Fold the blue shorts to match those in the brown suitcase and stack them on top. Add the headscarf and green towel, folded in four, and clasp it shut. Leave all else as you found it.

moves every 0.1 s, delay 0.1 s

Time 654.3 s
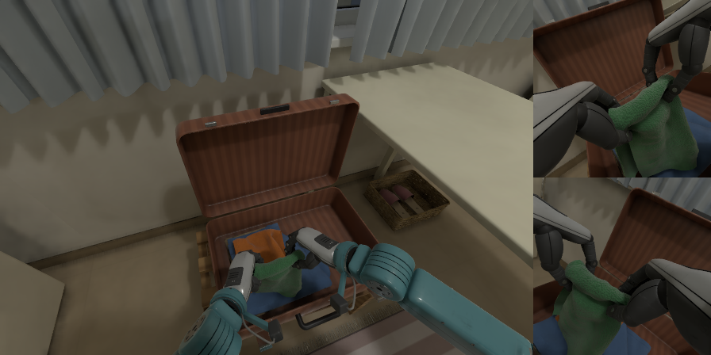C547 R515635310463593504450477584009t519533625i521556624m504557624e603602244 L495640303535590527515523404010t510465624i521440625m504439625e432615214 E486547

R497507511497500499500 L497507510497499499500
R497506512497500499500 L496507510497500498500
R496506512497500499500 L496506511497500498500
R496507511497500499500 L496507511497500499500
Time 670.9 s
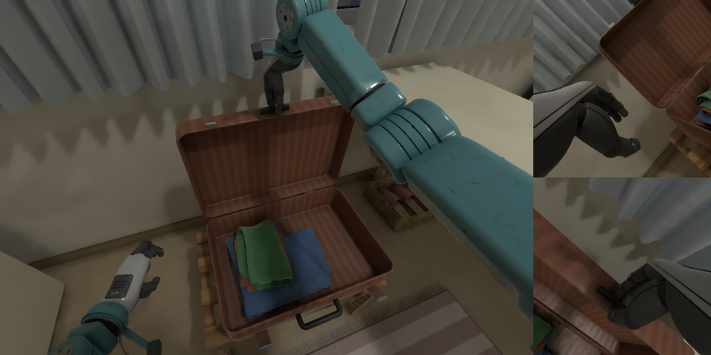C547 R505575383505598483469517593020t515529625i521564625m504565625e550551315 L437629301497587550504550414041t515482624i521425626m504425626e388592203 E486547

Ri500501500
R500502500500499500500
hold
R500501500500500500500
Rm500499500
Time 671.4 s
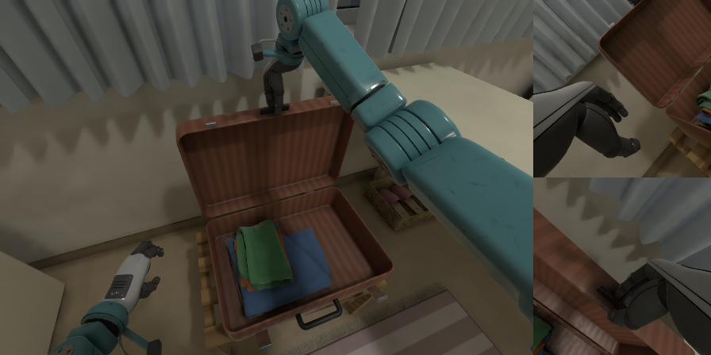C547 R505575383505599484468517593020t515529625i521564625m504565625e550551315 L437629301497587550504550414041t515482624i521425626m504425626e388592204 E486547

R500501500502500500500
R500501499504500501500t500501500m499500500
R500500499505500502500i500500501m500499500
R500499499505500502500t500502500i500499500
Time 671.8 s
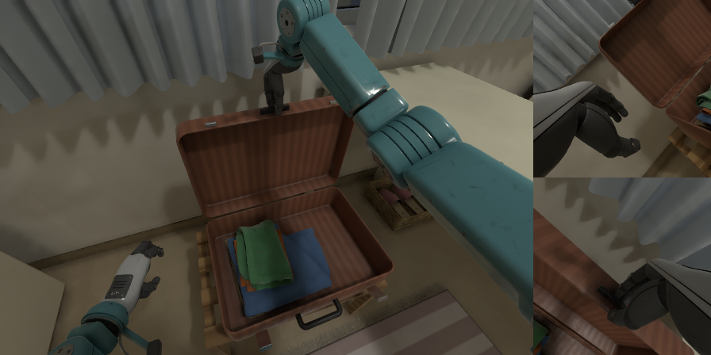C547 R505575383504599489468512594019t515530625i521564625m504564625e552555314 L437629301497587550504550414041t515482624i521425626m504425626e388592203 E486547

R500499499505500502500t500505499i500497500m501498500
R501499500505500501500t500501500i500499500m500499500
hold
R500500500
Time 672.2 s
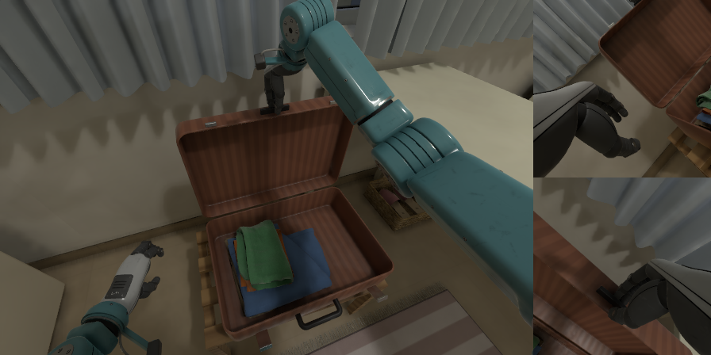C547 R505575383502600495468505595016t515532624i521563626m504563625e555558314 L437629301497587550504550414041t515482624i521425626m504425626e388592203 E486547

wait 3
Rt500503500i500496500m500497500
Rt500502499i500497499m500499499
Rt501509498i500493498m500497499
Rt502515495i500490496m500496498
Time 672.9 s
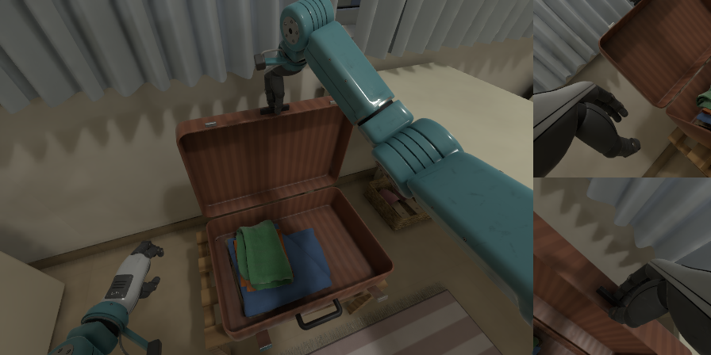C547 R505575383502600495468505595011t515535624i521560625m504561625e555558314 L437629301497587550504550414041t515482624i521425626m504425626e388592203 E486547

Rt502518493i499487495m500494498
hold
Rt501513495i499488496m501495498
hold
hold
Ri500487495m500494498
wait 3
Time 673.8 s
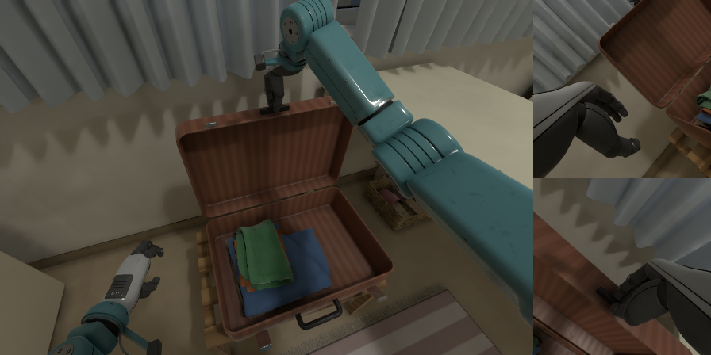C547 R505575383502600495468505595003t516540622i522558625m504559624e555558314 L437629301497587550504550414041t515482624i521425626m504425626e388592203 E486547

hold
R501499496501500501500
R502499493502500501500
R503499490503500501500
R503499489503500501500
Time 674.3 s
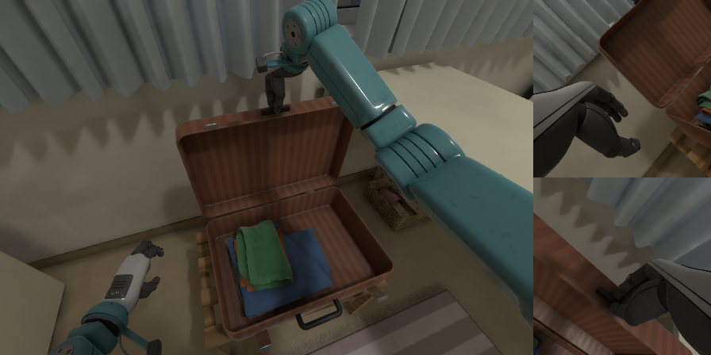C547 R506575381501600498468502595003t516540622i522558625m504559625e558561313 L437629301497587550504550414041t515482624i521425626m504425626e388592203 E486547

R504499487503500501500e515510497
R505500485504500501500
R506500482504500502500
R506501481505500502500
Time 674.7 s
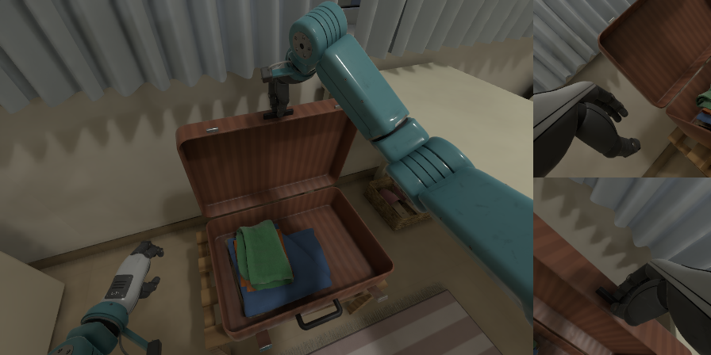C547 R508575375499600504469496595003t516540622i522558625m504559624e564566311 L437629301497587550504550414041t515482624i521425626m504425626e388592203 E486547

R506501479505500502500
R507502478506500502500
R507503478506500502500
R507504477506500502500
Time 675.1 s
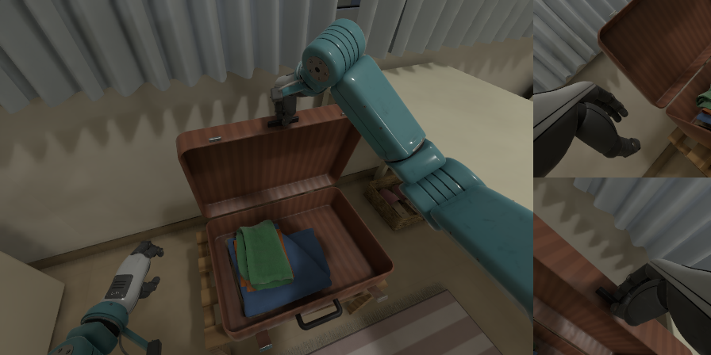C547 R511576367496599514469486594003t516540622i522558625m504559624e572574307 L437629301497587550504550414041t515482624i521425626m504425626e388592203 E486547

R507505477506500502500
R506505478506499502500
R505505482505500502500
R504505484504500501500
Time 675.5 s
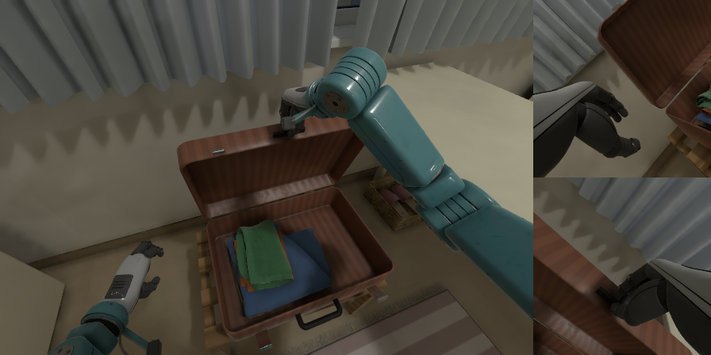C547 R514577358492597523470476592003t516540622i522558625m504558624e579580302 L436629301497587550504550414041t515482624i521425626m504425626e388592203 E486547

R504505487503500501500
R503504489502500501500
R501503492502500501500
R500503496
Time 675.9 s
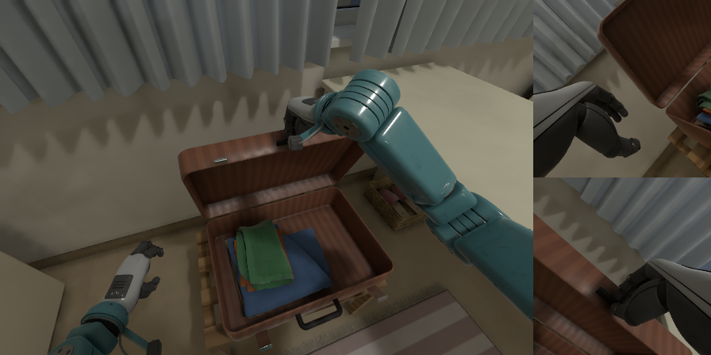C547 R515578354491596527471471591003t516540622i522558625m504558624e582582299 L436629301497587550504550414041t515482624i521425626m504425626e388592203 E486547

R500502498
Rt502514495
hold
hold
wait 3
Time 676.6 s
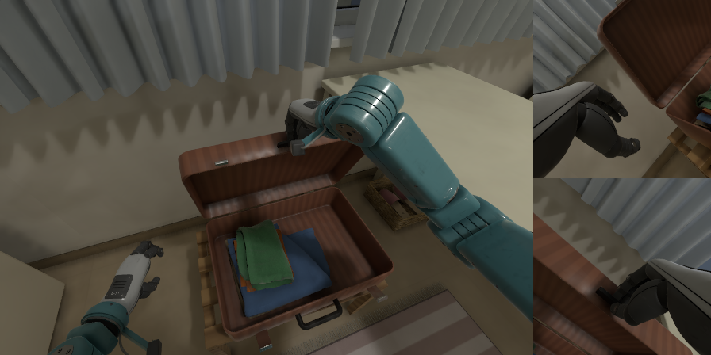C547 R516579353491596528471471591004t516539623i522558625m504559625e583583298 L437629301497587550504550414041t515482624i521425626m504425626e388592203 E486547

Rt501507498i499494498m500498499
Rt500500499i500499500m500499500
Rt500499500i500501500m500501500
Rt500499500i500502500m500502500
Rt500499500m500502500
R499501501
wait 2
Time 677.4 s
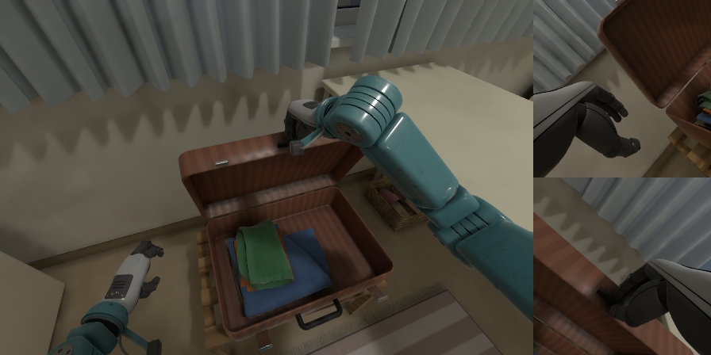C547 R515579353491596528470471591008t515537623i522560625m504561625e583583298 L437629301497587550504550414041t515482624i521425626m504425626e388592203 E486547

hold
Ri501501500
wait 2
R500500501t501500500i500501500
R500500502 B499500500
R499500503 B497500500
R498500504 B496500500
R498500505 B494499500
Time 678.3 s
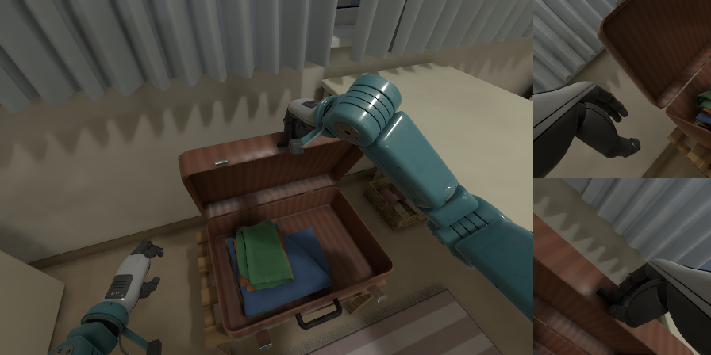C547 R515579354491596528470471591009t516537623i522561625m504561625e582583298 L437629301497587550504550414041t515482624i521425626m504425626e388592203 E486547

R498500507 B493499500
R498500508 B492499500
R497500509i500499500 B491500500
R497500510 B490500500
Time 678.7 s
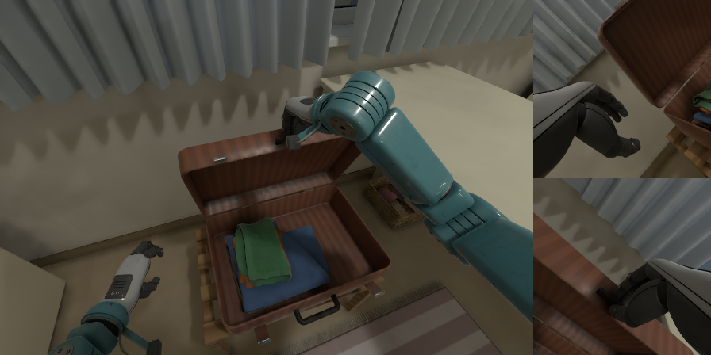C547 R514579356491596527470471591009t516537623i522561625m504561625e581583299 L437629301497587550504550414041t515482624i521425626m504425626e388592203 E486547

R496500511t500501500 B488499500
R496500512 B487499500
R496500513 B487499500
R495500514t499499500 B486499500
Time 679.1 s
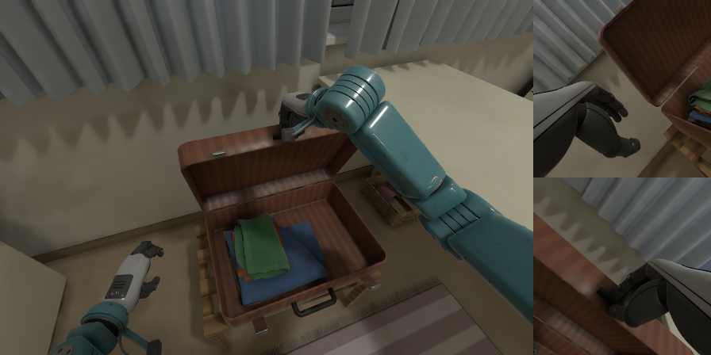C547 R512579362491596527470471591008t516537623i522560625m504561625e579581300 L436629301497587550504550414041t515482624i521425626m504425626e388592203 E486547

R495500514t499498500 B485499500
R495500514i500501500 B485499500
R495500516i499501500 B485498500
R495501516t500499500 B484498500
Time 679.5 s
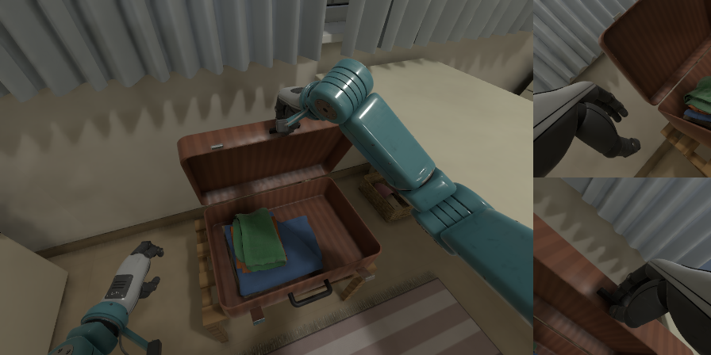C547 R510579368491596527470471591010t516535623i522560625m504561625e576580302 L437629301497587550505550414041t515482624i521425626m504425626e388592203 E486547

R495500515t500498501 B483499500
R494500515i500501501 B483499500
R494500516t500498501e494492505 B484499500
R495500516m500501500 B484499500
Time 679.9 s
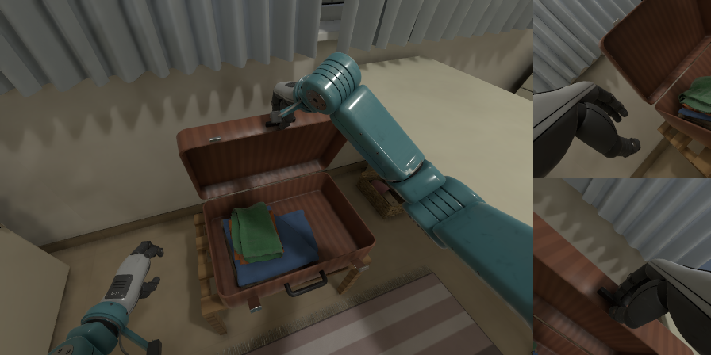C547 R508579374491596527470471591012t515534624i522561625m504561625e572578305 L437629301497587550505550414041t515482624i521425626m504425626e388592204 E486547

R495500516 B484499500
R495500515 B485499500
R495500514 B486499500
R495500514 L500500500 B486499500
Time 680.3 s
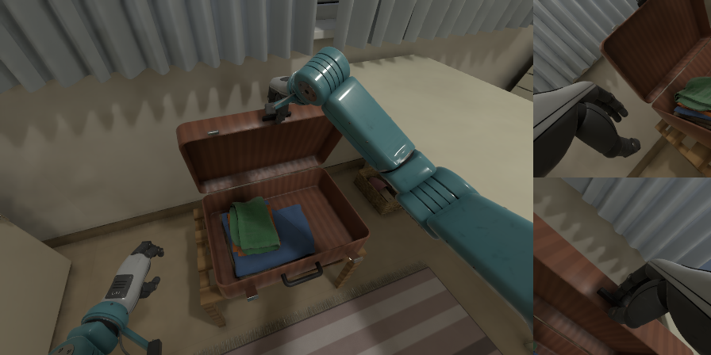C547 R506579381491596527470471591014t515533624i522561626m504562625e569575307 L437630302497587550504550414041t515482624i521425626m504425626e388592204 E486547

R496500513 B486499500
R496500512i499501500 B487499500
R496500512 B488499500
R497501511 B489499500
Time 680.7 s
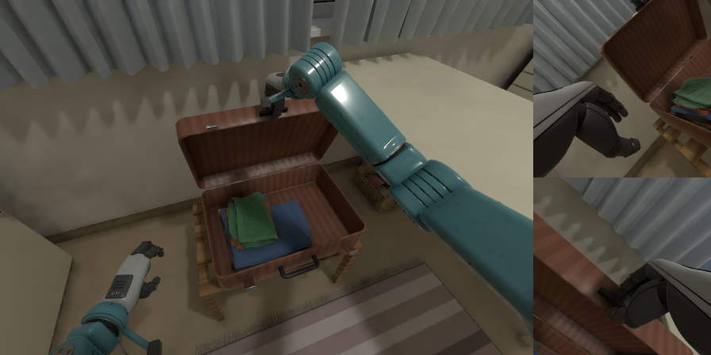C547 R504579387491596527470471591014t515533624i521562626m504562625e565572308 L437630301497587550505550414041t515482624i521425626m504425626e388592203 E486547

R497500509t500499500 B491499500
R497500508 B492499500
R498501507 B493499500
R498500505 B494500500
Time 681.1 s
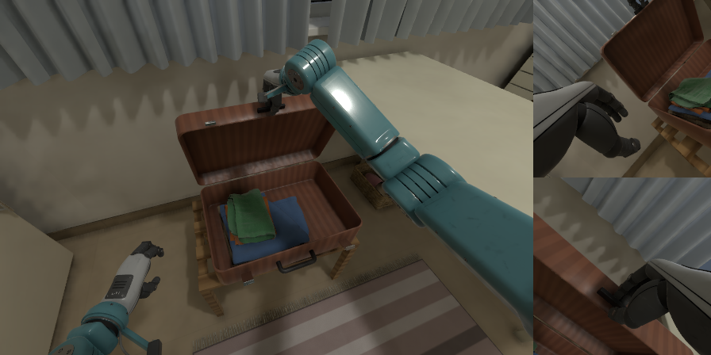C547 R503579390491596527470471591015t515532624i521562625m504562625e563571310 L437630301497587550505550414041t515482624i521425626m504425626e388592203 E486547

R498500505i501500500 B495500500
B497500500
R500500502 B498500500
hold
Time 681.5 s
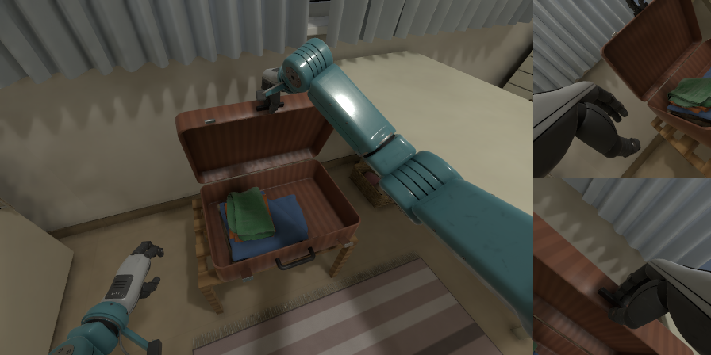C547 R502579392491596528470471591015t515532624i522562625m504562625e561570310 L436630301497587550504550414041t515482624i521425626m504425626e388592203 E486547

hold
Ri499500500
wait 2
R500499500 L500501500
Re500502502 L500504500e508510492
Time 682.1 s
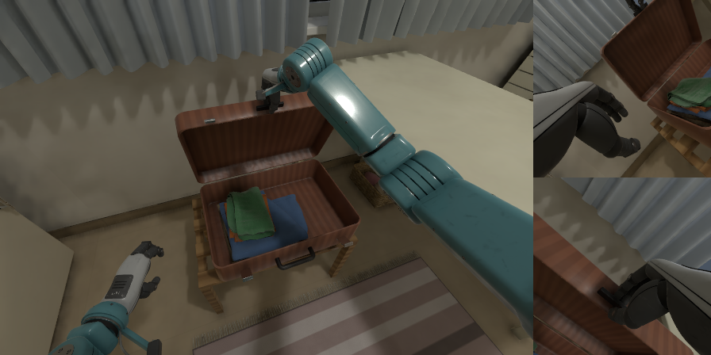C547 R502579393491596528470471591015t515532624i521562625m504562625e561570310 L437630301497587550504550414041t515482624i521425626m504425626e388592203 E486547

R500498500e500505504 L500508500e515520486
Re501509507 L500513500e517525485
Re501511509 L500515500500500500500e517527486
Re500513510 L500517500e518529487
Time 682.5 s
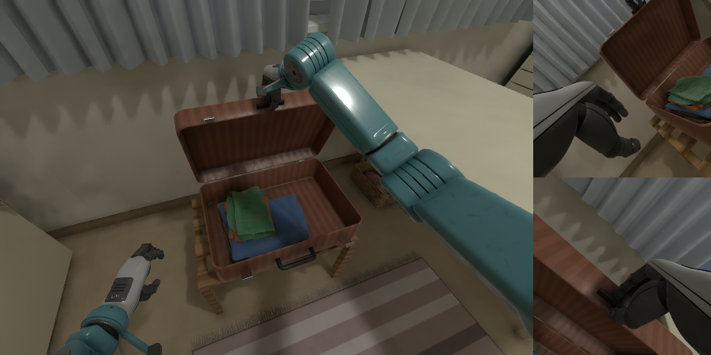C547 R503575391491596528470471591015t515532624i521562625m504562625e562569311 L437630299497587550505550413041t515482624i521425626m504425626e395598195 E486547

Re499513511 L500519500e519529487
Re499513511 L500519500e520528488
R500500500e499513511 L500517500500500500500e520526489
Re499511510 L500516500e520524490
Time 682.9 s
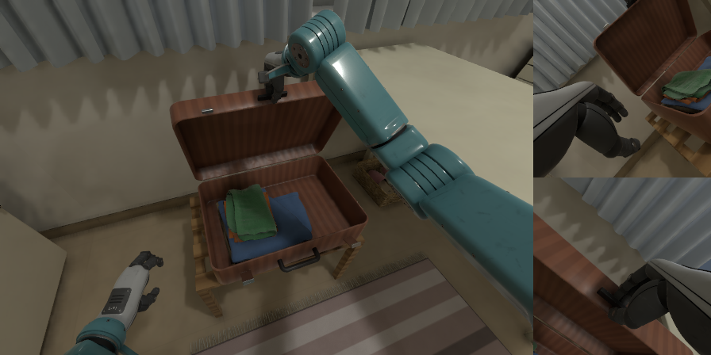C547 R504566386491596528470471591015t515532624i521562625m504562625e563566310 L438629294497587550505550413041t515482624i521425626m504425626e405601185 E486547

R500500500e499509508 L500513500e519520491
Re499507506 L500509500e519515492
R500501500 L500505500e518511493
L500502500e515506494
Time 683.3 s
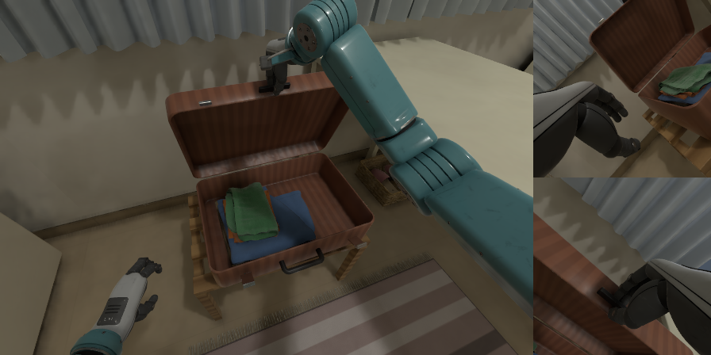C547 R505560382491596528471471591015t515532624i521562625m504562625e563564310 L439628291498587549504550413041t515482624i521425626m504425626e413602179 E486547

Le508502497
hold
hold
hold
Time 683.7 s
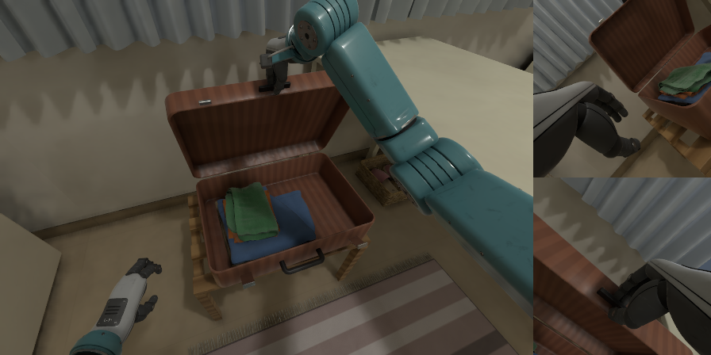C547 R504561382491596528470471591015t515532624i521562625m504562625e563563310 L439628291497587550504550413041t515482624i521425626m504425626e415603178 E486547

R500500500t500504500i500496500m500497500
Rm500496500
Rt500504500
Rt500502499i500498499m500501500
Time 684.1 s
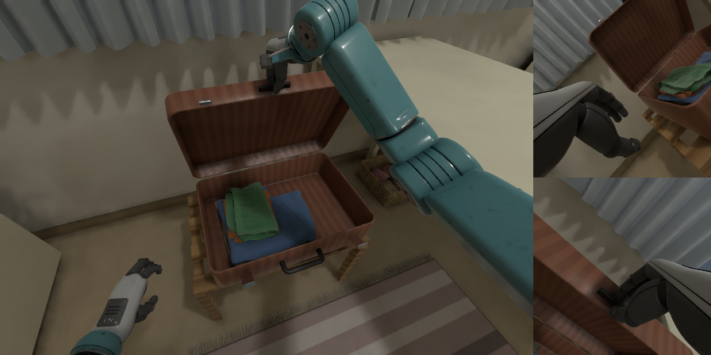C547 R504561382491596528470471591008t515536624i521559626m504559625e563563310 L439628291497587550505550413041t515482624i521425626m504425626e415603178 E486547

Rt501508497i500494498m500499499
Rt502515494i500490496m500497498
Rt502516494i500489496m500495498
Rt501514494i499489495m500496498
Rt501515494i499488495m500495498
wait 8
R500499499
hold
hold
R501500496501500500500
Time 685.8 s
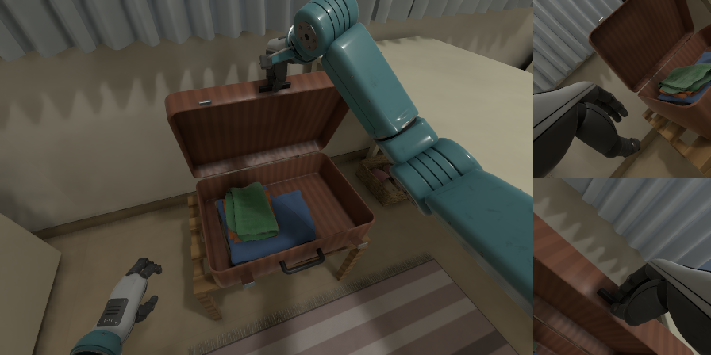C547 R504561382491596528470471591003t516539623i521557625m504558624e563563310 L439629291497587549505550413041t515482624i521425626m504425626e415603178 E486547

R502501493502500501500
R503502489503500501500
R504503486504500501500
R505506483505500502500
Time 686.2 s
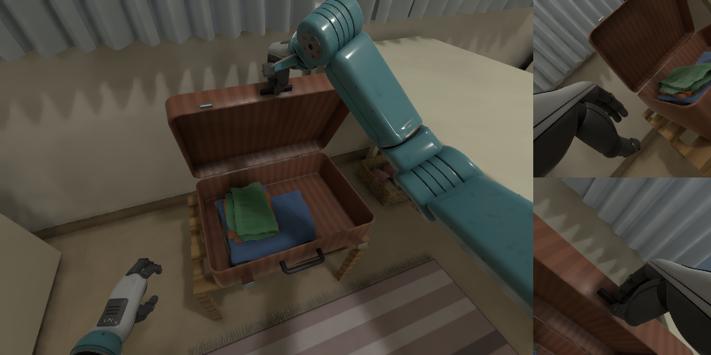C547 R506562378490594532471466590003t515539623i521557625m504558624e566568308 L439629291497587549505550413041t515482624i521425626m504425626e415603178 E486547

R506507480506500503500
R507509479507500502500
R507510479507500502500
R507511478506500502500
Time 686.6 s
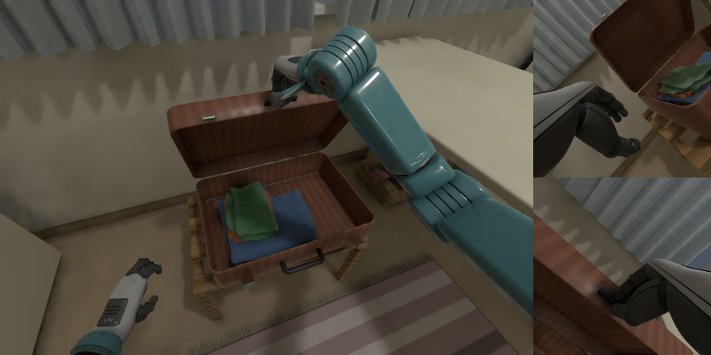C547 R509566370486590542473456586003t515539623i521557625m504558624e574577302 L439629291498587549505550413041t515482624i521425626m504425626e415603178 E486547

R507513477507500502500
R507514477507499502500
R507515478507499503500
R507516478507500503500
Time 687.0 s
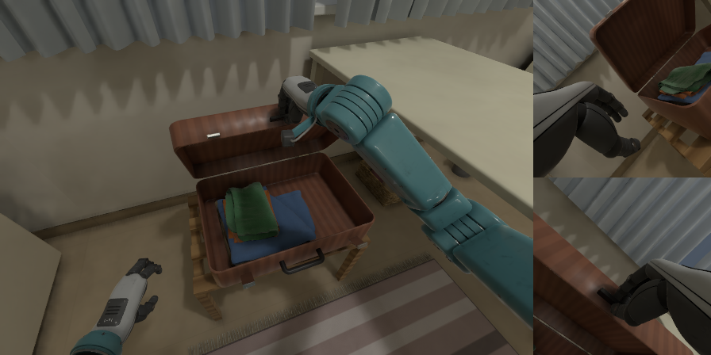C547 R512571361483584551474446580003t515539623i521557625m504558624e582585294 L439629291498587549505550413041t515482624i521425626m504425626e415603178 E486547

R507517478507500502500
R506518480507500502500e519515476
R506518480507500502500
R506520481507500502500
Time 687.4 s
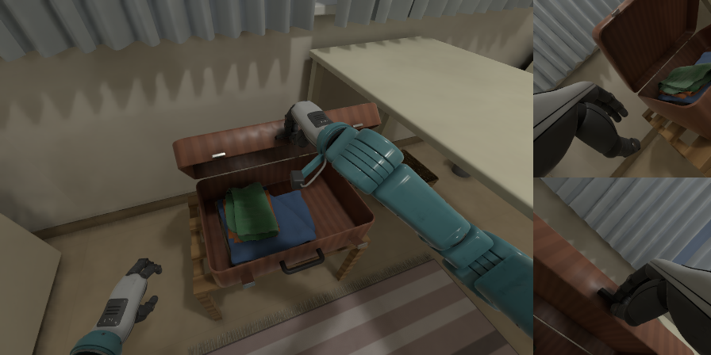C547 R515577352480577560476437574003t515539623i521557625m504558624e590592283 L439628291498587549505550413041t515482624i521425626m504425626e415603178 E486547

R506520482508500503500
R505520483507500502500
R504519485506500502500
R504518487506500502500
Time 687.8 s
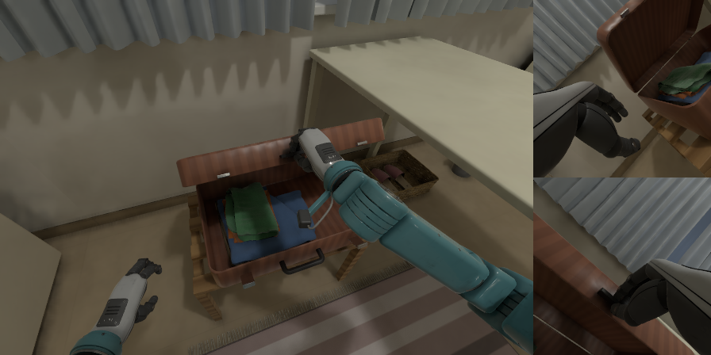C547 R517585345477569568479428566003t515539623i521557625m504558624e596598270 L439628291497587550505550413041t515482624i521425626m504425626e415603178 E486547

R503517488505500501500
R503516490505500501500
R502514492504500501500
R501512494503500501500
